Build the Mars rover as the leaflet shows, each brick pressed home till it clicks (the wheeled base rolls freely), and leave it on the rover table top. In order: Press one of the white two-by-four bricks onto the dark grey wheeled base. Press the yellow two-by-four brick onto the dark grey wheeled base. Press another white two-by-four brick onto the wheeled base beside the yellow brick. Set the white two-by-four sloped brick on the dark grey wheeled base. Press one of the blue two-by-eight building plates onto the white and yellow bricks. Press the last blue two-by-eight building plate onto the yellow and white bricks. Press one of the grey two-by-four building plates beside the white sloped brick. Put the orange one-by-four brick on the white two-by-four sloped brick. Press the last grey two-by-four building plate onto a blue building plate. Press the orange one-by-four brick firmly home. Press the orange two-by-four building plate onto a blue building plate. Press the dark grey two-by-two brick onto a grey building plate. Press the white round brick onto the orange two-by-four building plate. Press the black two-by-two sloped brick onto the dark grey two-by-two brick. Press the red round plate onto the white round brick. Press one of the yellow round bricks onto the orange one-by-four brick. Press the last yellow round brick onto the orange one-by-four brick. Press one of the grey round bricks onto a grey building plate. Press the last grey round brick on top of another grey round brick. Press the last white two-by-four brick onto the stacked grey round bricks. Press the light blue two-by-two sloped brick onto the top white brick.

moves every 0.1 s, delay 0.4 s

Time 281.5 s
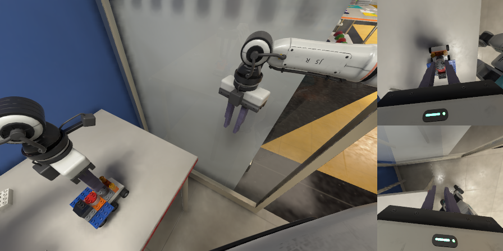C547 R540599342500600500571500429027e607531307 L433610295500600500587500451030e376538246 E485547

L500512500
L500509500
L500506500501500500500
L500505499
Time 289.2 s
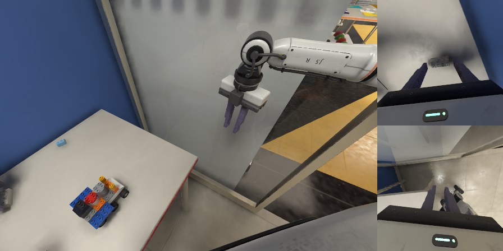C547 R540599342500600500571500429027e607531307 L342635293500600500439500579085e370545226 E485547

hold
L500500500500500500460
L500499500500500500460
L500499500500500500460
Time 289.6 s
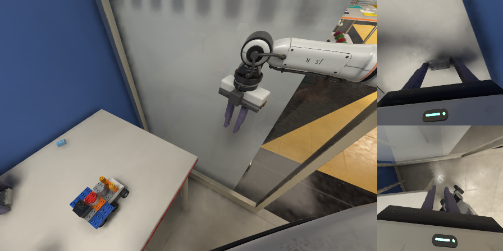C547 R540599342500600500571500429027e607531307 L341639293500600500439500579085e370546228 E485547

L500500500
L500500500500500500460
L500500500500500500460
L500499500500500500490
L500493500500500500490
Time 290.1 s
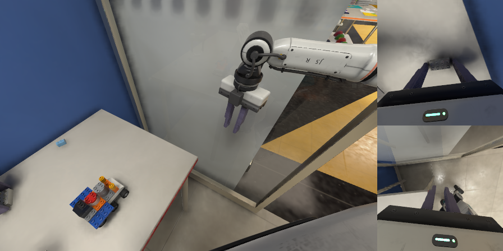C547 R540599342499600500571500429027e607531307 L342639293500600500439500579069e370546227 E485547

L500486500500500500490
L500483500
L500484500
L500490500
hold
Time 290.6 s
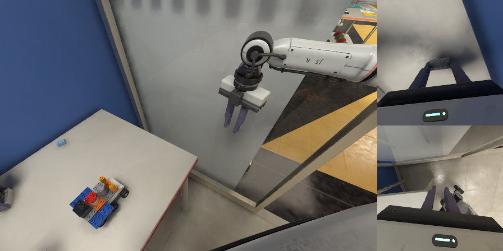C547 R540599342500600500571500429027e607531307 L342638293500600500439500579063e370546227 E485547

hold
hold
hold
hold
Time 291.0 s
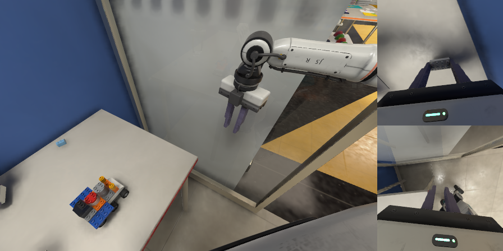C547 R540599342499600500571500429027e607531307 L341631293500600501439499579063e369544225 E485547

L508489500500498500500
L518477500500497500500
L529469500499496500500
L537468501499494499500
L544472501500493499500
L549476501500494499500e498490494
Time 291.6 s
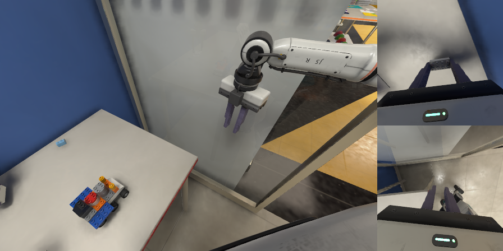C547 R541599342500600500571500429027e608531307 L343630293500600500438500578063e369543224 E485547

L552482501499494499500
L554487501499493499500
L555493501499493499500
L556496501500494499500
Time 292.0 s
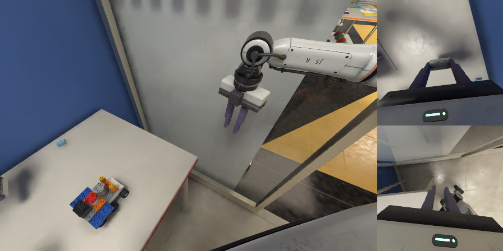C547 R540599342500600500571500429027e607531307 L358617293500600501432499573063e368539219 E485547

L556499501500494499500
L556500501500494499500
L556500501499494499500
L555500502499493499500
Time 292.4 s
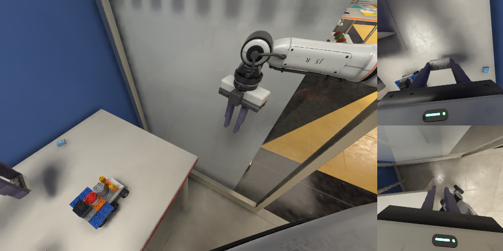C547 R540599342500600500571500429027e607531307 L381610294499600500425499566063e368537220 E485547

L554500502500493499500e509500532
L552500501500494500500e509498531
L544500501500495500500e511500530
L535501501500496499500e510500524
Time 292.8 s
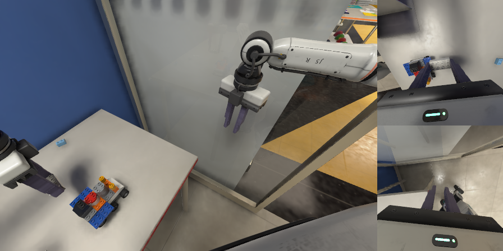C547 R540599342500600500571500429027e607531307 L406610294500600500419500559063e370538229 E485547

L520500500e506499513
Re501501500 Le501501503
hold
hold
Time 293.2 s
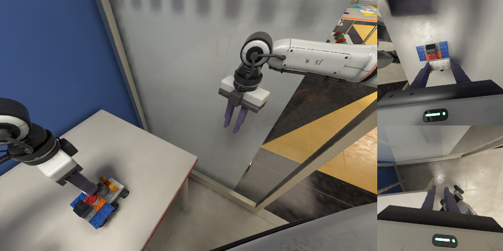C547 R540599342500600500571500429027e607531307 L428610295499600500414499551063e374538243 E485547

hold
hold
hold
L500506501
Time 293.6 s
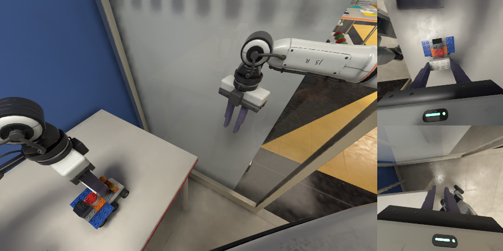C547 R540599342499600500571501429027e607532307 L433610295500600500413500550063e376539246 E485547

L500512501
L500511501
L500506501
L500503500
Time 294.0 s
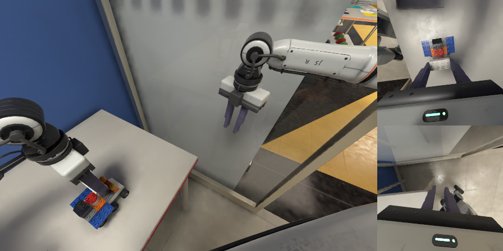C547 R540599342499600500571500429027e607532307 L433611295500600500413500550063e376539246 E485547

hold
hold
hold
hold
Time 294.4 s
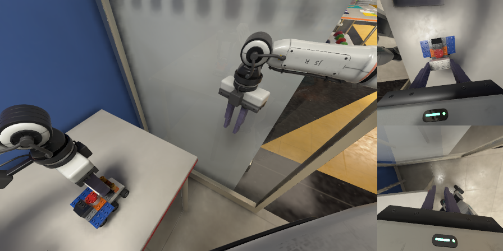C547 R540599342499600500571500429027e607532307 L433614295500600500413500550063e376541247 E485547

L500505500
L500508500
L499510499
L499510499
L499510499
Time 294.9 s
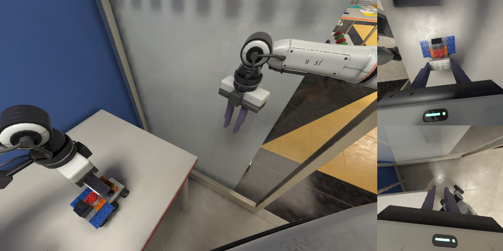C547 R540599342499600500571500429027e607532307 L433614295500600500413500550063e376541246 E485547

hold
L498506498
L498503497
L499502498
